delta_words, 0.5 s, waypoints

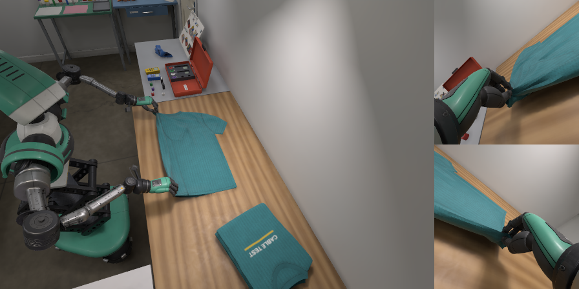R -180 1022 621, 39 91 13, 87 -41 28, 0, tips 17 47 121, 25 58 126, 3 55 125, -12 50 122, -28 52 109. L -360 1017 1191, 40 91 14, -87 42 -27, 0, tips 20 -50 121, 25 -59 127, 4 -49 123, -12 -49 122, -28 -51 109. Base. Camera 1100, 3 74 67, 100 -4 0

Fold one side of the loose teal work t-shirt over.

R left 34 down 29 near 11 tipnear 1 tipleft 2t503527484i495479491m501490495r500500500l500500500 L left 33 down 30 near 11 tipnear 1 tipleft 2t501475485i494525489m500505497r500499500 B500500500
